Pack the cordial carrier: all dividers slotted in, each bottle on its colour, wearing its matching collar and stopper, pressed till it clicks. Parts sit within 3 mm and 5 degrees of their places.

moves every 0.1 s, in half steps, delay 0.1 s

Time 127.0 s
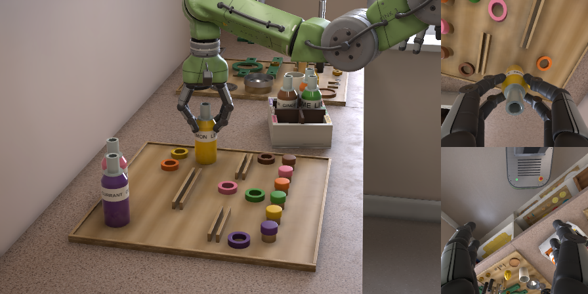C524 R618596612500600500424500435126t518426647i518574647m482574647r482426647e673561565 L491626562500600500400500495027t519521647i518478646m482479646r482521646e558572524

L555444523
L578442535
L592444542500502500500
L597450544500504500500
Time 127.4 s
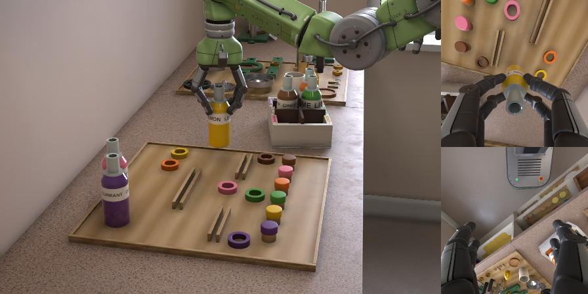C524 R618596612500600500424500435126t518426647i518574647m482574647r482426647e673561565 L500617566499600500400499495027t519521647i518478646m482479646r482521646e563572524

L597454546
L597458546498504498500
L599462546498504498500
L601464546500504498500
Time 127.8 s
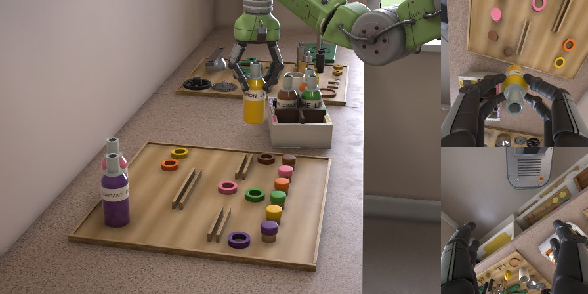C524 R619596612500600500424500435126t518426647i518574647m482574647r482426647e673561565 L519608576499600500400499497027t519521647i518478646m482479646r482521646e572570525

L603466546500504498500
L601470546500504498500
L596478542
L580494535500502498500
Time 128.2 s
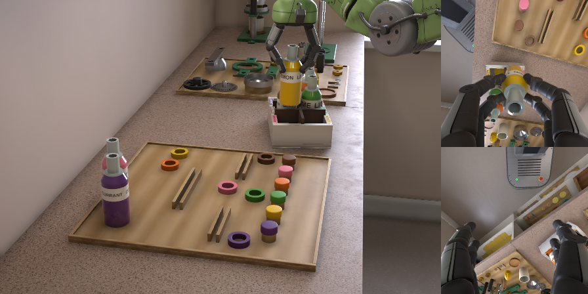C524 R619596612500600500424500435126t518426647i518574647m482574647r482426647e673561565 L540601586499600500400499500027t519521647i518478646m482479646r482521646e580567526

L557516526
L533532514
L514540505
L504532500
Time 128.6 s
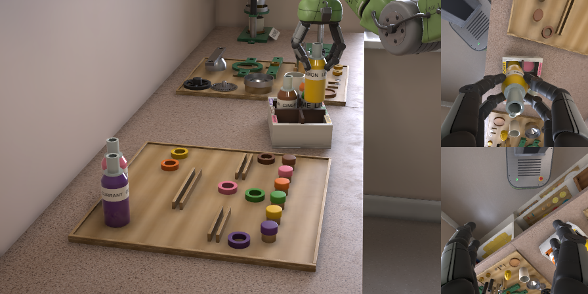C524 R619596612500600500424500435126t518426647i518574647m482574647r482426647e673561565 L552603592500600499400500501027t519521647i518478646m482479646r482521646e584568527

hold
hold
L500496496
Le507458484
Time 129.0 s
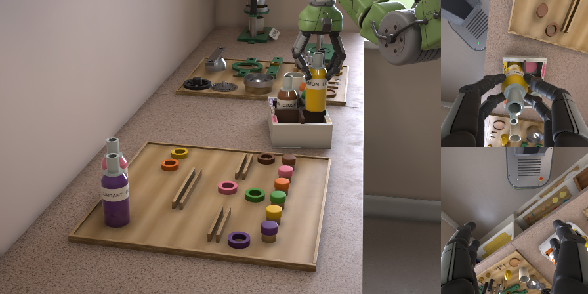C524 R619596612500600500424500435126t518426647i518574647m482574647r482426647e673561565 L552608592500600500400500501027t519522647i518478646m482479646r482521646e584572527

hold
hold
L500498498
hold
L500498498
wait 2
L502512500500500502500
